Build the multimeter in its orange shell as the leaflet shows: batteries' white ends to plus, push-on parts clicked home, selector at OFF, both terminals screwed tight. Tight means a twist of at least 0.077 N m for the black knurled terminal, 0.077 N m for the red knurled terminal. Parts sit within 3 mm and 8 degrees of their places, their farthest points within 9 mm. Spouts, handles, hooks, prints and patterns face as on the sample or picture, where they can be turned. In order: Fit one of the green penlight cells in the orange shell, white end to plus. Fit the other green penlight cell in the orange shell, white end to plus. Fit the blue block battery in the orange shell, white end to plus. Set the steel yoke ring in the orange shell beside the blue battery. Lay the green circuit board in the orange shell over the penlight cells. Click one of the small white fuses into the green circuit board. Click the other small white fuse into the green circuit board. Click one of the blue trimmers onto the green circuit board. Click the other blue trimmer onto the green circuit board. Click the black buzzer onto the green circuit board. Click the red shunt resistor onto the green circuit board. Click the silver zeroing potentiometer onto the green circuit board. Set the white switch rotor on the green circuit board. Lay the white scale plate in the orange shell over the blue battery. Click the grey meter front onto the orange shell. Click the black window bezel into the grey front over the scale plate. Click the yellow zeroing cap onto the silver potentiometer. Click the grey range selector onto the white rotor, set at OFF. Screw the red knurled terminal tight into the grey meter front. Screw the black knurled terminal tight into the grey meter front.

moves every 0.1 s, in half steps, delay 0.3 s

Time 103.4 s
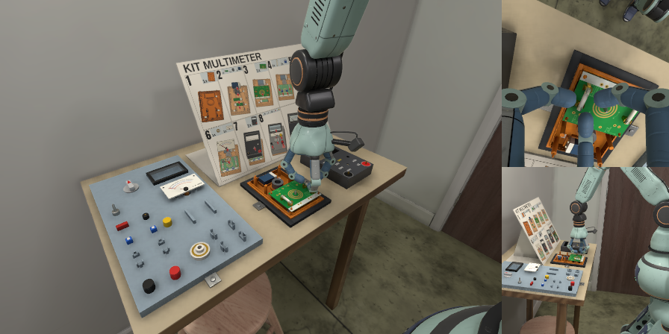C534 R532594374505600493412501453023t500480632i517509632m484510632e539456336

R504500501508528504500
R504500501507528502500
R503500501505526502500
R500500500503514501500
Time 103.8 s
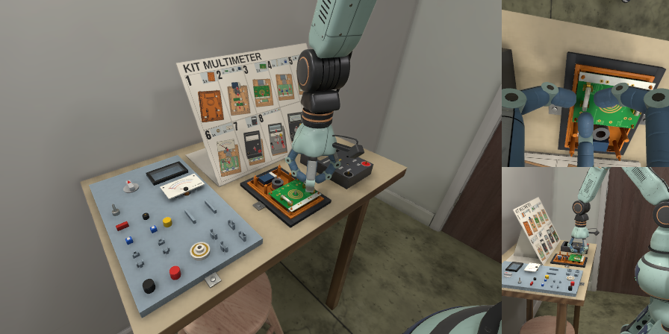C534 R533594374501600497403500474023t500480632i517509632m484510632e541455336

hold
hold
Rt500504500i497498500m503498500
Rt500505500i496498500m504497500
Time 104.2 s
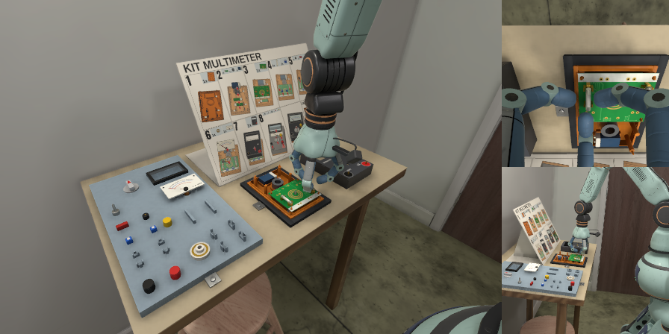C534 R533594374500600500401500488023t500480632i517509632m484510632e541454335

Rt500505500i496498500
Rt500504500i496498500m504497500
Rt500504500i496498500m504498500
Rt500504500i496498500m504498500
Rt500504500i496497500m504498500
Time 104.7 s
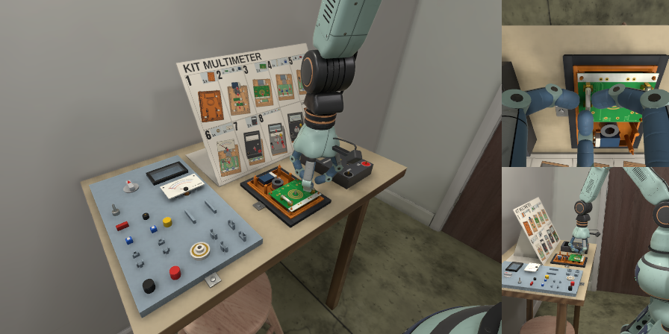C534 R533594374500600500401500488015t500485632i514508633m487508633e541454335

Rt500504500i496497500m504498500
Rt500504500i496497500m504497500
Rt500504500i495498500m504497500
Rt500501500i498499499m501499499
